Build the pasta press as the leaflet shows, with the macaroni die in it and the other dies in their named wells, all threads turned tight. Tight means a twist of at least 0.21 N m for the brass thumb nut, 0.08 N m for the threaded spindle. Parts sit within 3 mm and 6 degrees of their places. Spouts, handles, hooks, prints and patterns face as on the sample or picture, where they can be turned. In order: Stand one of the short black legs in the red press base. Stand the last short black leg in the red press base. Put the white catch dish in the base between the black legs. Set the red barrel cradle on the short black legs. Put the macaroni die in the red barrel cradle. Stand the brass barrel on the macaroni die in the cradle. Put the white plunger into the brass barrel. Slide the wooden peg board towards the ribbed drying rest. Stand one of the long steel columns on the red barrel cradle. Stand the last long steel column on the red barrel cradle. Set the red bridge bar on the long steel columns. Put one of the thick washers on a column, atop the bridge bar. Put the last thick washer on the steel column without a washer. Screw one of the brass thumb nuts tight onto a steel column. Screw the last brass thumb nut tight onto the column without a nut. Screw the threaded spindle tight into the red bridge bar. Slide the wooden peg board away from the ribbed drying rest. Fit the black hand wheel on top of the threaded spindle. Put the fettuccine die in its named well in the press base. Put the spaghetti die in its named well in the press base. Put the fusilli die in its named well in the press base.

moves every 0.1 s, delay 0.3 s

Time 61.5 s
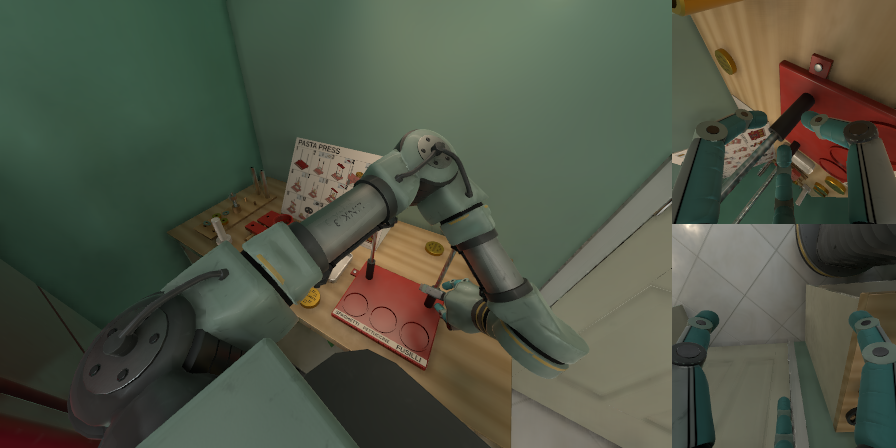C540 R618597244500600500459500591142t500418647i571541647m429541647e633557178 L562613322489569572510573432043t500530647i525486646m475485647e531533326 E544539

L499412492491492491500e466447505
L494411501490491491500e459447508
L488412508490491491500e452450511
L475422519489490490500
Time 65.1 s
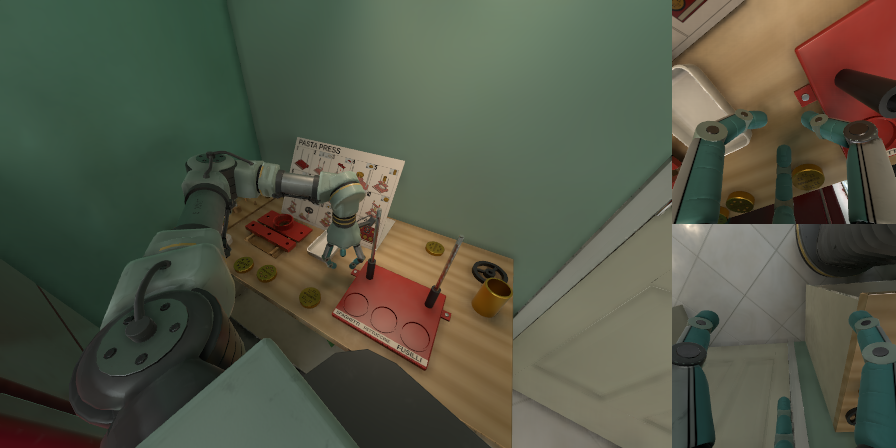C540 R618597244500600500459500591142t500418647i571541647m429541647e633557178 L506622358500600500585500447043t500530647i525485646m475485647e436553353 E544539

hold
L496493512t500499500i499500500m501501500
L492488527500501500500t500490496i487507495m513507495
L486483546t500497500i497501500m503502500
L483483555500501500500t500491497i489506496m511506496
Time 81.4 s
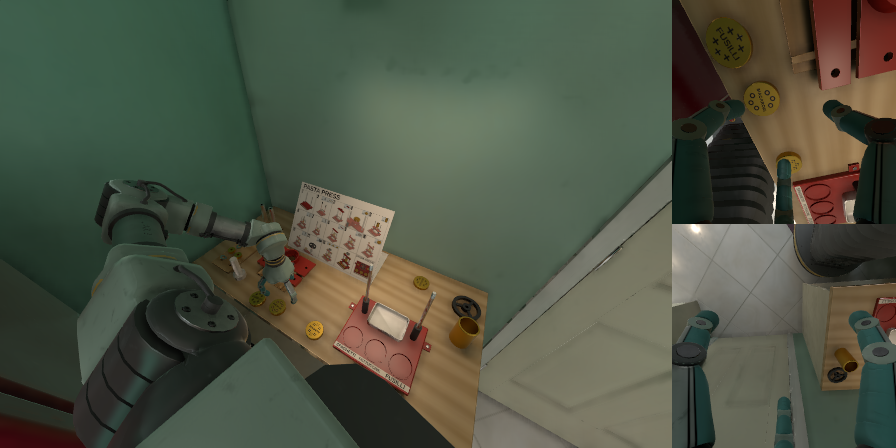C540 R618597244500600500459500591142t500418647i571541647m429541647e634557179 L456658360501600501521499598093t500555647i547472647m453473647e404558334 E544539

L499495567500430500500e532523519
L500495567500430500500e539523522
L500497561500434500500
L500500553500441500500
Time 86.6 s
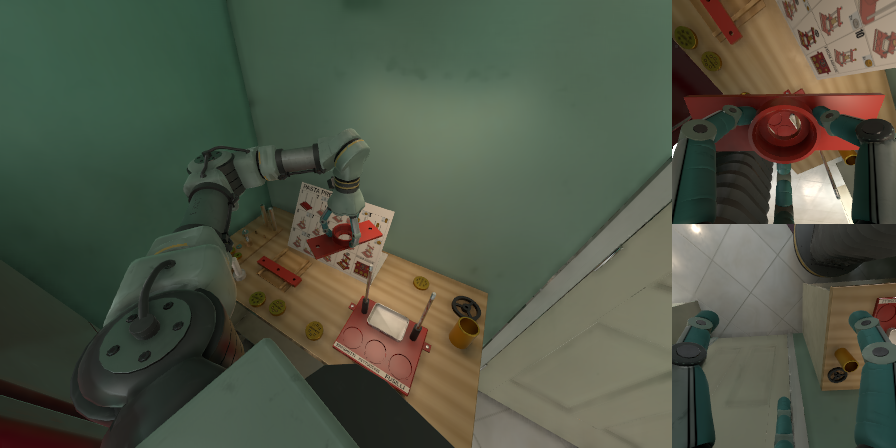C540 R618597244500600500459500591142t500418647i571541647m429541647e633558178 L510602363500600500564500577066t500542646i535479646m464479646e438552353 E544539

L564500449500554499500
L548509461500540499500
L530517474500524499500
L514516486
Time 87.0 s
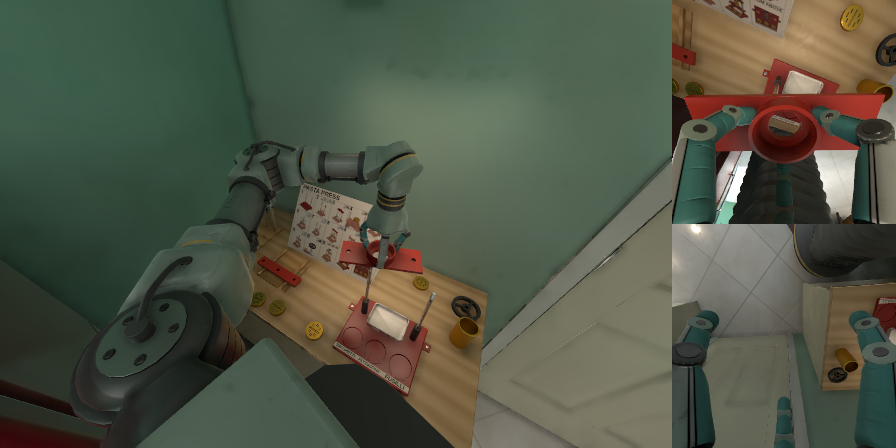C540 R618598244500600500459500591142t500418647i571541647m429541647e633557178 L533603346499600500597501525066t500542646i535479646m464479646e461550357 E544539

L504510494
Li468521485m533522485
hold
hold
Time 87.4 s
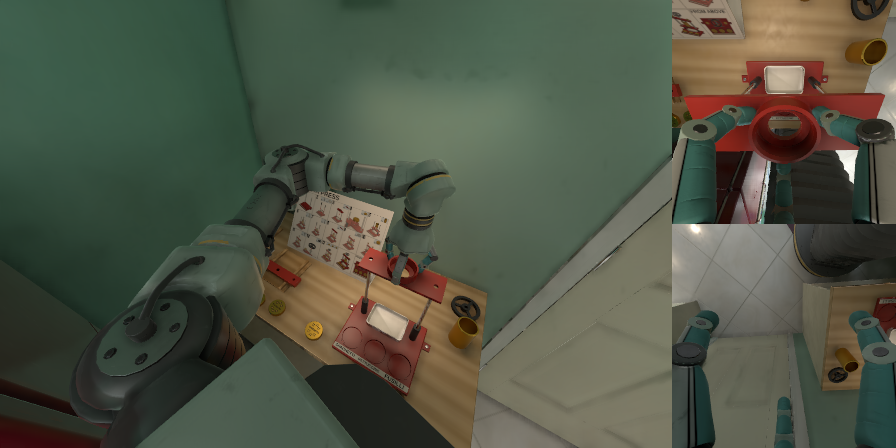C540 R618598244500600500459500591142t500418647i571541647m429541647e633557178 L543607338499600500600501497066t500542646i535479646m464479646e474551357 E544539

R499499499
hold
L499500500
L498502500
L498504500
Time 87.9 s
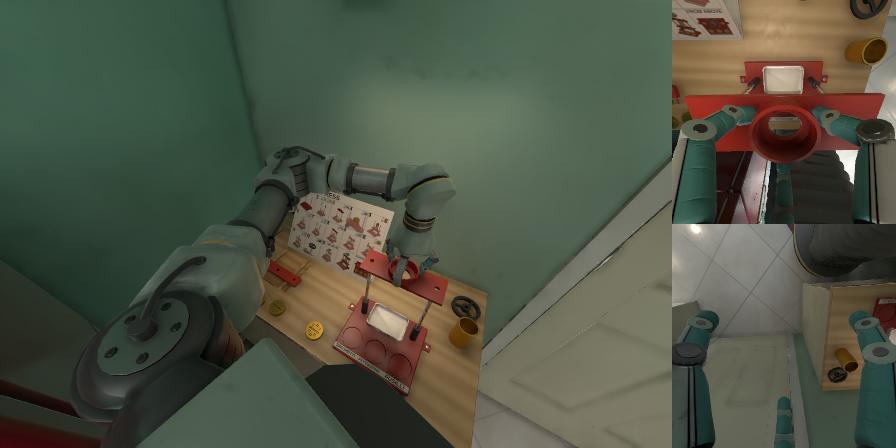C540 R618598244500600500459500591142t500418647i571541647m429541647e633557178 L543608338500600500600500497066t500542646i535480646m464479646e475552357 E544539

L498505500
L499505500
L499505499
L499504499
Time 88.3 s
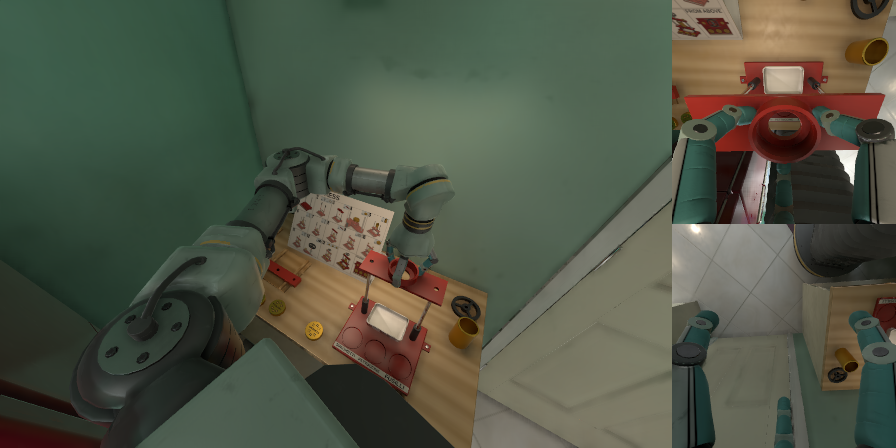C540 R618598244500600500459500591142t500418647i571541647m429541647e633557178 L543609338500600500600500497066t500542646i535480646m464479646e475553357 E544539

L499504499
L499504499
L499505499
L499505499
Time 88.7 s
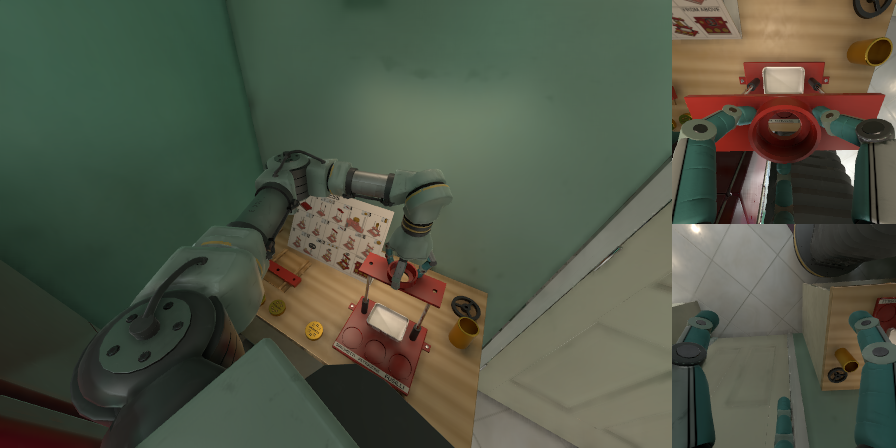C540 R618598244500600500459500591142t500418647i571541647m429541647e633557178 L543612338500600500600500497066t500542646i535480646m464479646e475554357 E544539

L499505499
L499505499
L499505500
L499504500
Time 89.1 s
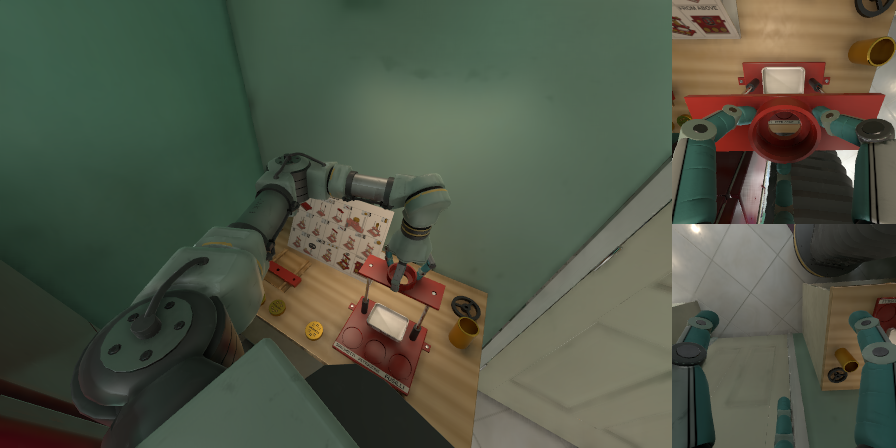C540 R618598244500600500459500591142t500418647i571541647m429541647e633557178 L543614338500600500600500497066t500542646i535480646m464479646e475555357 E544539

L499504499
L499503499
L499502499
hold
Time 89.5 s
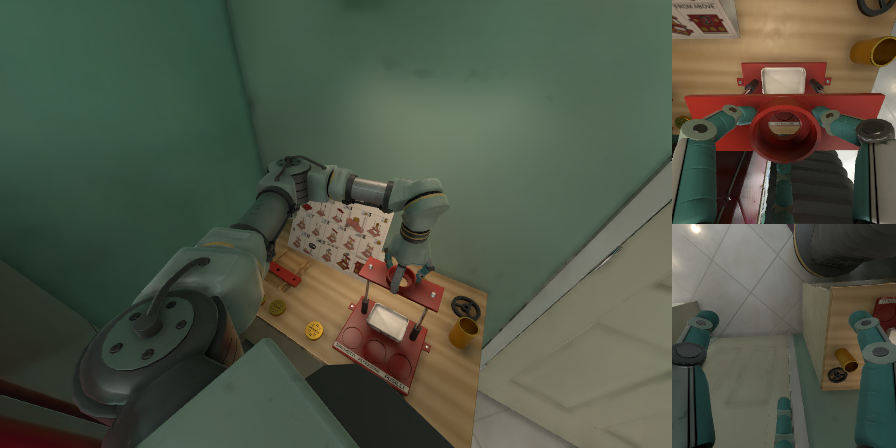C540 R618598244500600500459500591142t500418647i571541647m429541647e633557178 L543616338500600500600500497066t500542646i535480646m464479646e475557357 E544539

L499497499
hold
hold
hold
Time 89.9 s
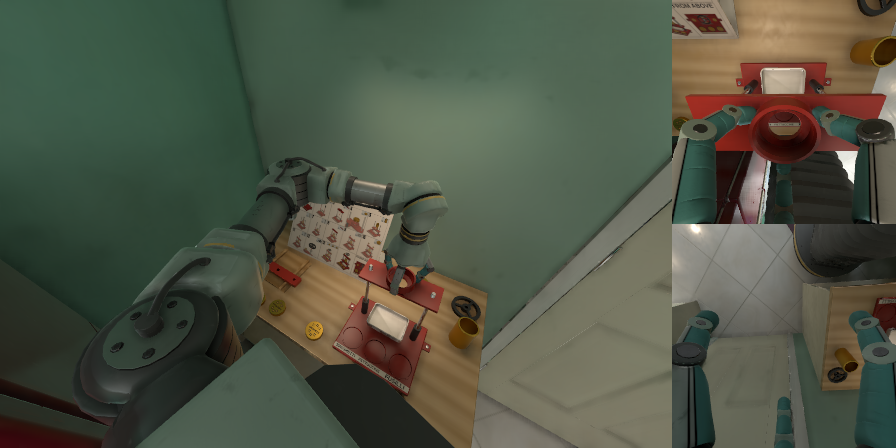C540 R618598244500600500459500591142t500418647i571541647m429541647e633557178 L543617338500600500600500497066t500542646i535480646m464479646e475558357 E544539

hold
hold
L499499499m532523485
L499499499501501500500
hold
